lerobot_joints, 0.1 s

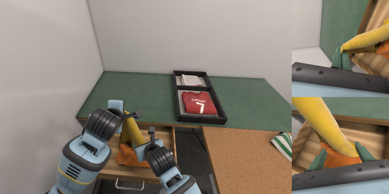R joints 21 -5 -37 102 -8 -63 10, 461 48 831, 65 34 -68, 46 -89 -1, 78. L joints 34 7 -27 124 -10 -92 -64, 511 139 988, 78 1 -62, -62 0 -78, 2. Torso joints 483. Base. Head 5 42. Camera 141 7 1412, 74 6 -67, 9 -100 0
{"right_j1.pos": 21.0, "right_j2.pos": -5.0, "right_j3.pos": -37.2, "right_j4.pos": 102.2, "right_j5.pos": -8.5, "right_j6.pos": -62.8, "right_j7.pos": 10.5, "right_grip.pos": 71, "left_j1.pos": 33.7, "left_j2.pos": 7.1, "left_j3.pos": -27.4, "left_j4.pos": 124.5, "left_j5.pos": -9.7, "left_j6.pos": -91.6, "left_j7.pos": -63.7, "left_grip.pos": 2, "t1.pos": 482.9, "forward.pos": 0.0, "left.pos": 0.0, "turn_left.pos": 0.0, "pan.pos": 5.0, "tilt.pos": 42.0}

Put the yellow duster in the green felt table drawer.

{"right_j1.pos": 21.8, "right_j2.pos": -5.8, "right_j3.pos": -37.2, "right_j4.pos": 99.4, "right_j5.pos": -8.8, "right_j6.pos": -61.1, "right_j7.pos": 10.9, "right_grip.pos": 68, "left_j1.pos": 33.7, "left_j2.pos": 7.1, "left_j3.pos": -27.3, "left_j4.pos": 124.5, "left_j5.pos": -9.7, "left_j6.pos": -91.6, "left_j7.pos": -63.7, "left_grip.pos": 2, "t1.pos": 482.9, "forward.pos": 0.0, "left.pos": 0.0, "turn_left.pos": 0.0, "pan.pos": 4.9, "tilt.pos": 41.9}
